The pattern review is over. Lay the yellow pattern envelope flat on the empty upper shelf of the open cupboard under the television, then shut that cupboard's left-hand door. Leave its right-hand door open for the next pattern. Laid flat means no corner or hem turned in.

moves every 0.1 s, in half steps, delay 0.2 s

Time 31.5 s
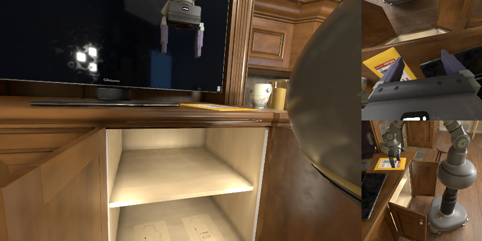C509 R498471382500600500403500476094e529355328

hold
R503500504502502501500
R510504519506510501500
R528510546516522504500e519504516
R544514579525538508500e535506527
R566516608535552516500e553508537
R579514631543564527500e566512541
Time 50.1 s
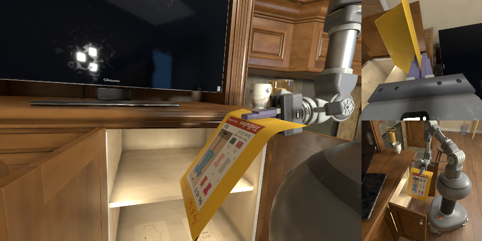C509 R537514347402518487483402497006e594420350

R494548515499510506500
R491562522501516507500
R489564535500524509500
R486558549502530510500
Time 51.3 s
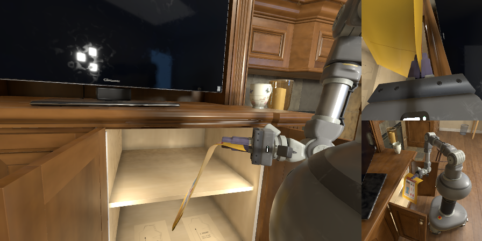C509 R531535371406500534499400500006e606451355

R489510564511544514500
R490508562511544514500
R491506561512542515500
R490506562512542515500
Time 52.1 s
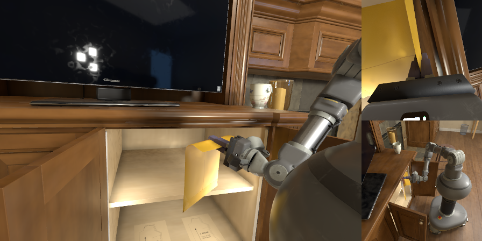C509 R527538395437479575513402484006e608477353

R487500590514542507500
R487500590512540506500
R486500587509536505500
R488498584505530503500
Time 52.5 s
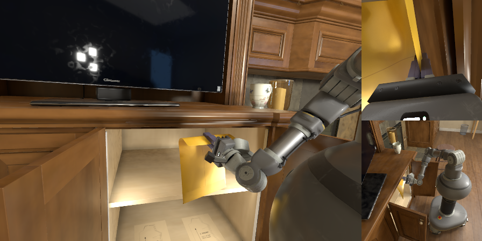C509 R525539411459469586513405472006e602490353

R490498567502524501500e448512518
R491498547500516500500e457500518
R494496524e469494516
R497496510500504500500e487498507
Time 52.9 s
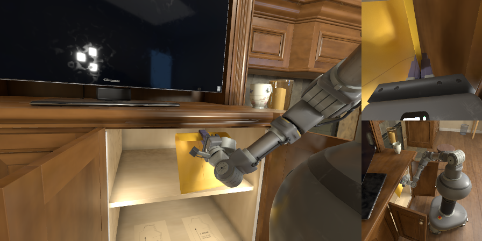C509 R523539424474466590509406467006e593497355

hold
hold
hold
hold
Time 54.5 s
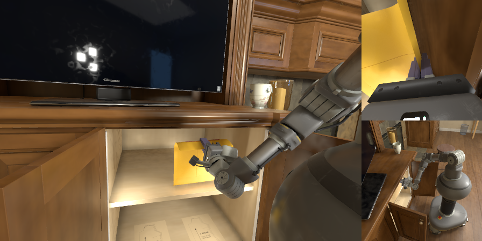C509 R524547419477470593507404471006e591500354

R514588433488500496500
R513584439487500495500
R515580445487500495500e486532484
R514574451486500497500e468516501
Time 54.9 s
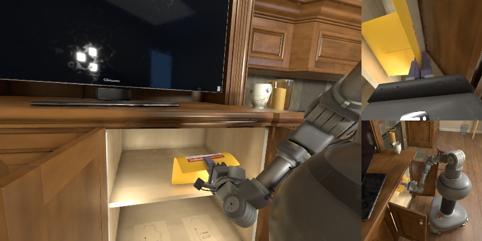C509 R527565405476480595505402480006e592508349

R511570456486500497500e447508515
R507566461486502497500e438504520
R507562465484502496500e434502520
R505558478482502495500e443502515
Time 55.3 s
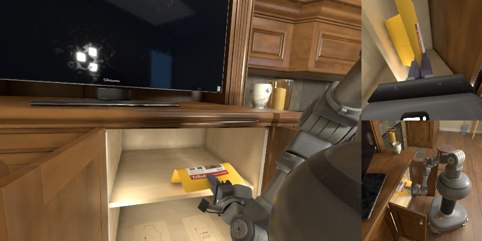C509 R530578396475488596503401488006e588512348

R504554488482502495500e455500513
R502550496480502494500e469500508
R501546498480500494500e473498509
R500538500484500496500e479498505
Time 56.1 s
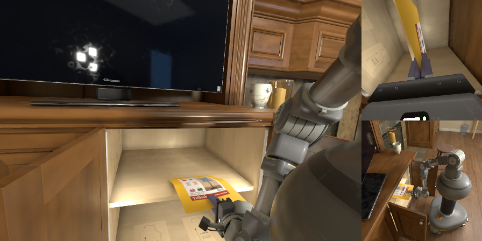C509 R531595392476506597499400506006e573513352

R500500500
hold
hold
hold
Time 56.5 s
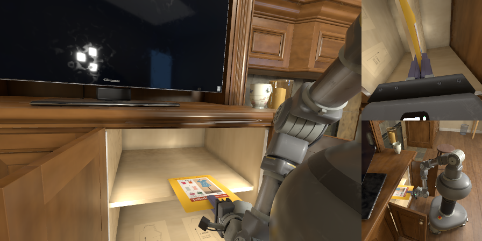C509 R531595392476508597498400508006e573513352

hold
hold
hold
R499502506
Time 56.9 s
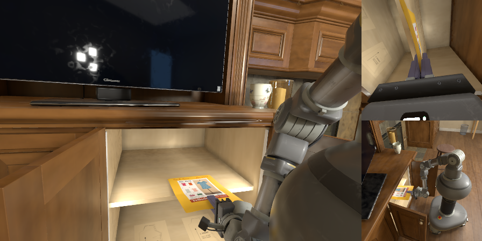C509 R530596392476508597498400508006e573513352

R498504512498500499500
R494510524496500498500
R492514532495500497500
R491516538492500498500
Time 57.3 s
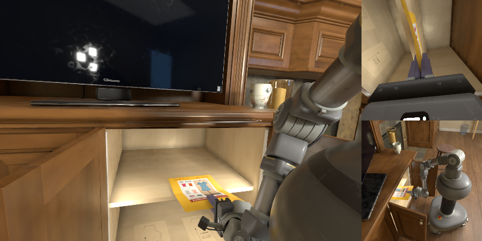C509 R530596393476509597498400508006e573513352

R491516538492500498500
R490512540
R490510540495500497500
R489508539
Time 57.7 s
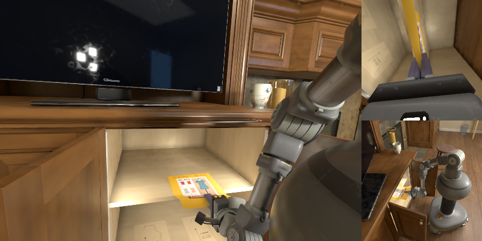C509 R529599400476512596497401512006e572513352

R490506540
R491504538
R491504538497502501500
R490504537
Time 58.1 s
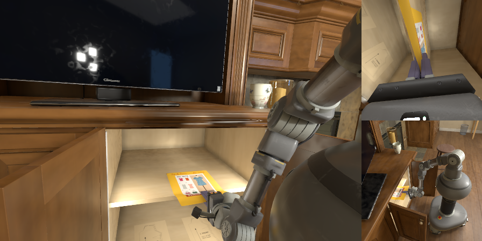C509 R527600407476514596496401514006e570512353

R489504539496500498500
R489502539
R490500540
R491500538497500501500
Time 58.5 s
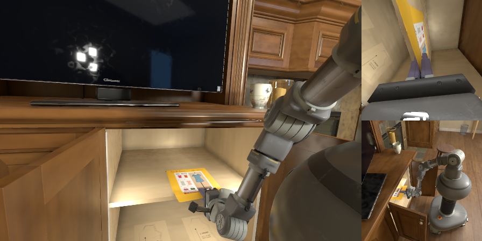C509 R525601414476515596496401515006e567513353

R491500538496500500500
R491498538
R490498540
R490498540498500499500
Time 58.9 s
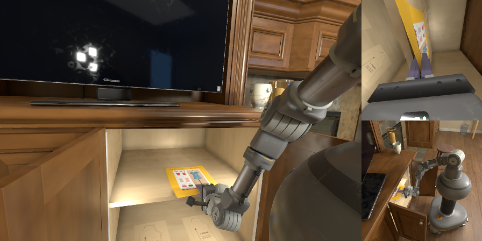C509 R523601421476517596496401516006e565513353

R490500540
R490498540496500498500
R491498538
R491496536492500498500
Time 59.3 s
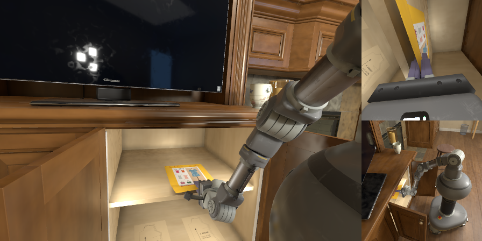C509 R522601429476518596495402517006e562513353

R491496534488500498500
R492492532484500496500
R494492529480500494500
R493490526479500493500
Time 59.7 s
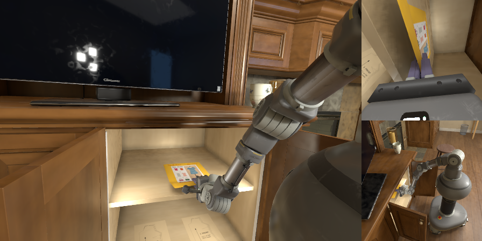C509 R520601435477523594494403522006e560512354

R494490524478500495500
R494490520482500495500
R497492514488500498500
R498496508492500498500
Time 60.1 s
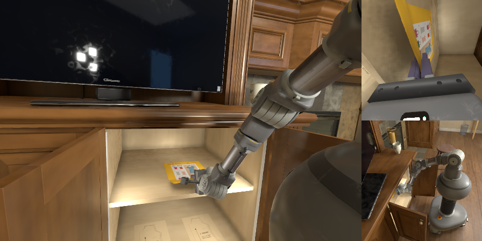C509 R519599440478535591491406534006e560505358

hold
hold
hold
hold
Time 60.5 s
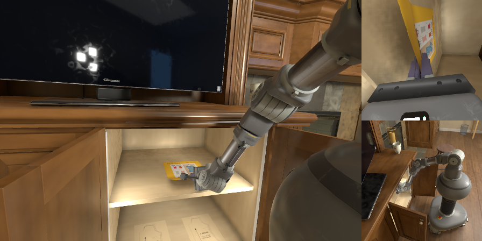C509 R519599441478539589490408538006e561502360

R500500500500500500526
hold
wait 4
R499498497
R504498484
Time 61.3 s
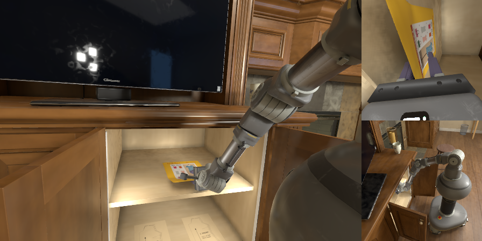C509 R519599441478539589490408538032e560502360

R509498464e510486507
R515500440
R520500422
R522500410
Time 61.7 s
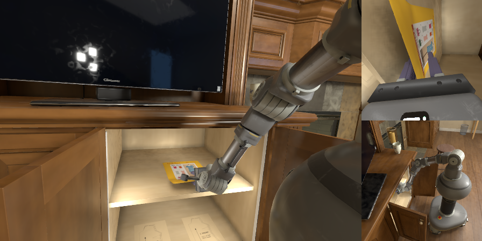C509 R520599437478539589490408538032e562501360

R523500408
R515500431
R509500462
hold
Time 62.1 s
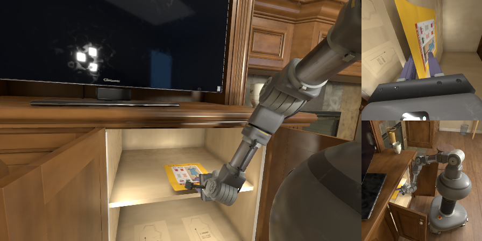C509 R523599422478540589490408538032e567497361

hold
hold
R503500495500500500516
R504502488500500500540
R507502477502500501540
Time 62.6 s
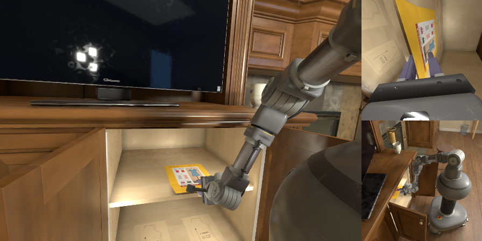C509 R524599419478539589490408538032e568497361

R509498469502500501540
R511480461504500502540
R510458463505500503540
R504438479508500502525
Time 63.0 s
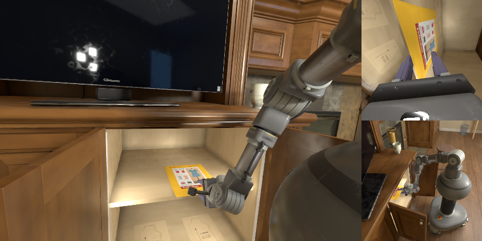C509 R525599415478539590490408538058e569498361

R499428506508500502500
R487444547
R479468579
R475494595502500501500
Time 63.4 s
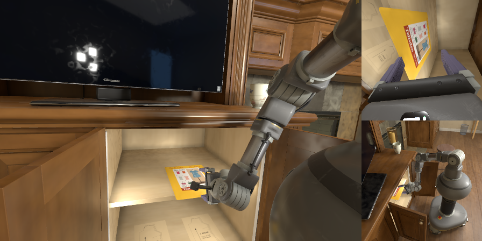C509 R526588412478535591492406534094e573492363

R478506590
R483510572
R487510552
R493506530
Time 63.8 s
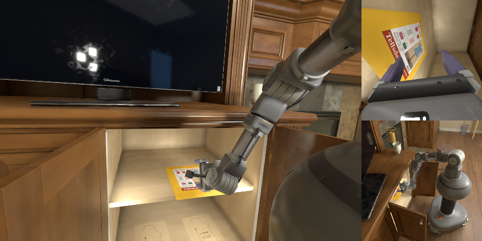C509 R522587428477534591492406533094e569490364

hold
hold
hold
hold
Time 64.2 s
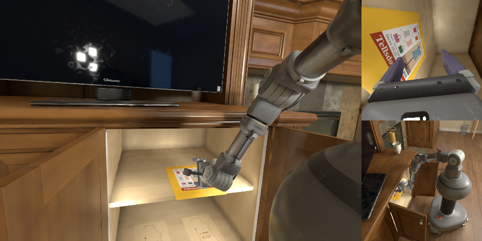C509 R521588433477534591492406533094e567492363

R500504500
R500508500
R500512500
R500512500
R500514500
R501514498
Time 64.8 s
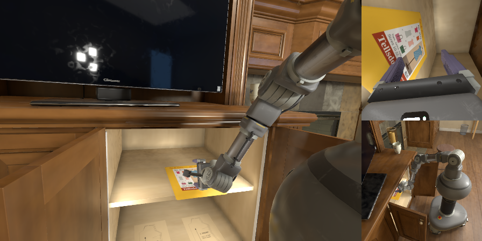C509 R521590433477534591492406533094e566493363

R501514498
R500512500
R500512500
R500498500
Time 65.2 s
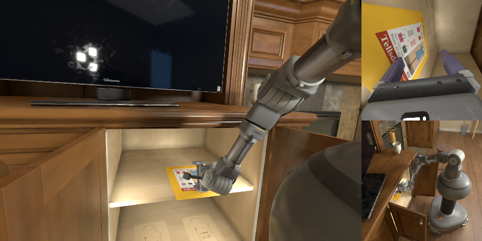C509 R521592433477534591492406533094e566496362

R500498500
hold
hold
hold
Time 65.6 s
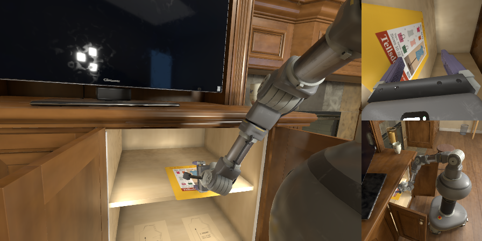C509 R521592433477534591492406533094e565496362

hold
R496502512
R494506524
R490506540
R489504548
R486504553
R486504553
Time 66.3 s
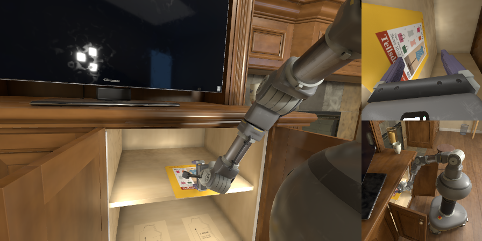C509 R520592437477534591492406533093e564497362

R487504547
R490502537
R494490524
R499478506500500500487
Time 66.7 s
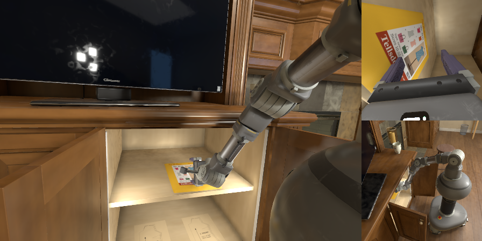C509 R518592446477534591492406533093e560499361

R506468476
R514472442500500500466
R523482413
R526492394500500500460
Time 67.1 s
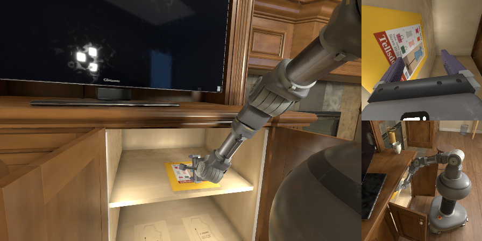C509 R517589447477534591492406533094e560497362

R528498390502500501474
R525500400
R515500436
hold
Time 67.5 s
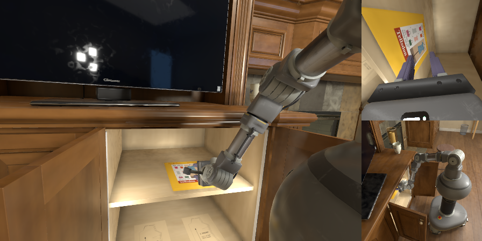C509 R522587430478535591492406534040e568490364

R502500492
hold
hold
R494496481495500497493
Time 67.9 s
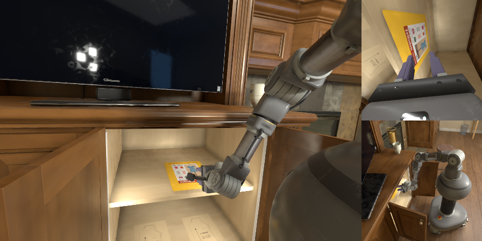C509 R523587422477534591492406533040e571490364

R488492458487502495477
R477486423476502494500
R471484395468504492467
R464478378462504491500
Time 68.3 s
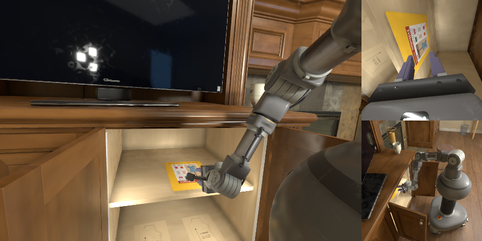C509 R523587419478537590491407536040e571488364

R459472375462504491490
R453456386466504491500
R446438400471506494500
R440422412478506495500
